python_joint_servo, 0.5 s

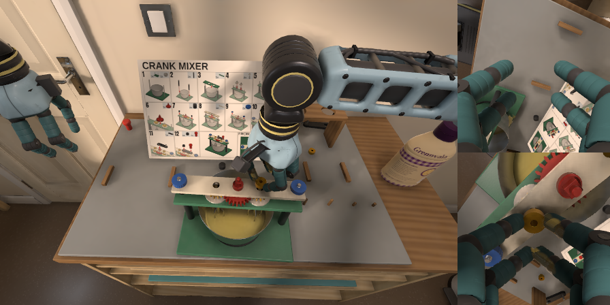R joints 103 35 -89 119 102 -93 40, 370 -74 1070, 1 -2 -100, 72 69 0, 15, tips 18 -15 131, 19 16 130, -19 7 128, -19 -6 128. L joints 96 72 -74 110 100 -109 -120, 419 324 1124, 0 0 -100, 94 34 0, 38, tips 19 27 131, 19 -27 131, -19 -27 131, -19 27 131. Torso joints 732. Base. Head 0 50. Camera 131 1 1428, 64 0 -77, 0 -100 0
right.servo_j([1.793, 0.615, -1.557, 2.076, 1.780, -1.620, 0.701])
right.gripper.move(0.015)
right.move_thumb(0.018, -0.015, 0.131)
right.move_index(0.019, 0.016, 0.130)
right.move_middle(-0.019, 0.007, 0.128)
right.move_ring(-0.019, -0.006, 0.128)
left.servo_j([1.681, 1.252, -1.298, 1.924, 1.742, -1.907, -2.088])
left.gripper.move(0.038)
left.move_thumb(0.019, 0.027, 0.131)
left.move_index(0.019, -0.027, 0.131)
left.move_middle(-0.019, -0.027, 0.131)
left.move_ring(-0.019, 0.027, 0.131)
torso.move(0.732)
base.move(0.000, 0.000, 0.000)
head.move(0.002, 0.873)

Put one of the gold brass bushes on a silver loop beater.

right.servo_j([1.768, 0.617, -1.576, 2.085, 1.746, -1.599, 0.703])
right.gripper.move(0.000)
right.move_thumb(0.018, -0.005, 0.127)
right.move_index(0.019, 0.000, 0.124)
right.move_middle(-0.019, 0.002, 0.126)
right.move_ring(-0.019, -0.001, 0.126)
left.gripper.move(0.037)
